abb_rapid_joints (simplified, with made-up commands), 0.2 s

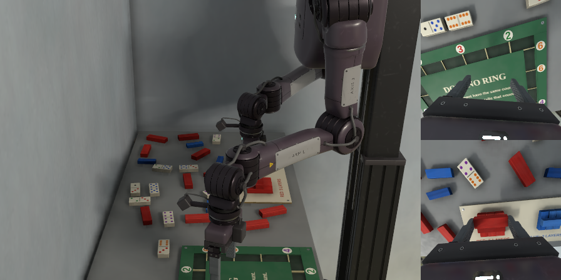R joints -16 17 -46 109 1 -86 47, 246 -34 61, 0 0 -100, 0 -100 0, 74. L joints -7 -5 34 99 27 -91 99, 322 439 76, 0 0 -100, -34 -94 0, 90. Torso joints 859. Base. Camera 330 1409 813, 2 -91 -41, -100 -2 0
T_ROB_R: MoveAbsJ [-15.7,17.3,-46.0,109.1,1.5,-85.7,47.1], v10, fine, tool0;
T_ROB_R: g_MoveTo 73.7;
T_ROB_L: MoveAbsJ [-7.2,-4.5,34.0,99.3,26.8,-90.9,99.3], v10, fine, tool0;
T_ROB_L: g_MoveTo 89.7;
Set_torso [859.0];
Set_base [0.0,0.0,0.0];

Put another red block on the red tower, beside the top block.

T_ROB_R: MoveAbsJ [-15.8,17.3,-46.2,109.1,1.5,-85.8,47.2], v20, fine, tool0;
T_ROB_R: g_MoveTo 63.9;
